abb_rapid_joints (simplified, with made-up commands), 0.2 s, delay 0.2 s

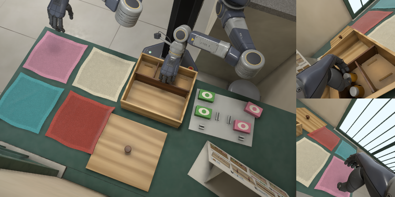R joints -7 105 75 98 -70 -103 -86, 439 -432 242, 0 0 -100, 100 0 0, 62, tips 15 8 125, 21 85 125, 4 86 125, -12 86 122, -28 89 109. L joints 27 93 -95 121 53 -89 98, 416 56 97, 0 0 -100, -100 -4 0, 19, tips 15 -27 124, 22 -61 125, 5 -61 124, -13 -57 121, -27 -59 109. Torso joints 507. Base. Camera 949 132 1130, -35 -9 -93, -40 91 7
T_ROB_R: MoveAbsJ [-7.1,105.3,74.6,97.8,-69.7,-102.7,-86.2], v10, fine, tool0;
T_ROB_R: g_MoveTo 62.3;
T_ROB_R: Set_thumb [15.1,8.2,124.6];
T_ROB_R: Set_index [20.6,85.1,125.2];
T_ROB_R: Set_middle [4.2,85.8,125.3];
T_ROB_R: Set_ring [-12.2,86.3,121.6];
T_ROB_R: Set_little [-27.7,89.1,109.3];
T_ROB_L: MoveAbsJ [26.8,92.6,-94.7,120.7,52.9,-89.4,98.2], v10, fine, tool0;
T_ROB_L: g_MoveTo 19.4;
T_ROB_L: Set_thumb [15.4,-26.7,123.9];
T_ROB_L: Set_index [22.1,-61.1,124.9];
T_ROB_L: Set_middle [5.0,-61.2,124.2];
T_ROB_L: Set_ring [-12.9,-57.1,121.4];
T_ROB_L: Set_little [-27.4,-58.6,108.8];
Set_torso [507.0];
Set_base [0.0,0.0,0.0];

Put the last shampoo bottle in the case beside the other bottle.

T_ROB_R: MoveAbsJ [-7.1,105.3,74.6,97.8,-69.7,-102.7,-86.1], v10, fine, tool0;
T_ROB_R: g_MoveTo 62.7;
T_ROB_R: Set_thumb [15.2,7.9,124.6];
T_ROB_R: Set_index [20.7,84.9,125.9];
T_ROB_R: Set_middle [4.2,86.0,125.3];
T_ROB_R: Set_ring [-12.2,86.1,121.6];
T_ROB_R: Set_little [-27.9,90.3,109.2];
T_ROB_L: MoveAbsJ [27.1,92.8,-94.3,120.6,53.2,-89.4,97.8], v20, fine, tool0;
T_ROB_L: g_MoveTo 27.3;
T_ROB_L: Set_thumb [15.4,-25.4,124.0];
T_ROB_L: Set_index [21.6,-67.1,125.0];
T_ROB_L: Set_middle [4.5,-71.3,126.1];
T_ROB_L: Set_ring [-12.9,-67.8,121.4];
T_ROB_L: Set_little [-27.4,-68.8,108.9];
